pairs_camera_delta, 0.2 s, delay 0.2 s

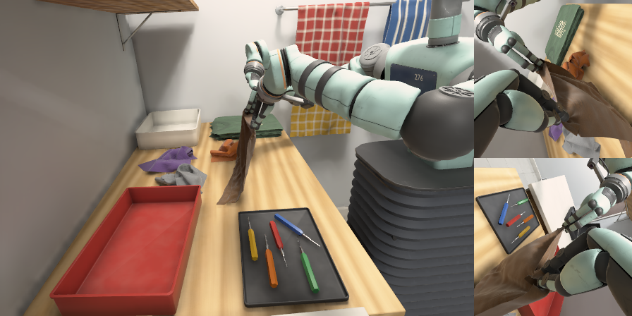R 39 -149 854, -29 93 24, 13 28 -95, 0, tips 12 34 105, 18 41 105, 4 40 105. L 48 -84 715, -33 81 49, 3 53 -85, 0, tips 11 -43 103, 19 -38 104, 6 -43 106. Base. Camera 1258, -5 -90 -43

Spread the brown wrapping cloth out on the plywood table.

R: position x=-55 y=-49 z=-33 rotation rx=-1.4 ry=-4.0 rz=+9.1 thumb thumb_x=+4 thumb_y=+28 thumb_z=-14 index index_x=-3 index_y=-19 index_z=-10 middle middle_x=+1 middle_y=-10 middle_z=-5 | L: position x=-55 y=-50 z=-33 rotation rx=-1.3 ry=-4.5 rz=+8.6 thumb thumb_x=+5 thumb_y=-21 thumb_z=-12 index index_x=-3 index_y=+16 index_z=-9 middle middle_x=-2 middle_y=+11 middle_z=-6 | base forward=+0 left=+0 turn_left=+0.0
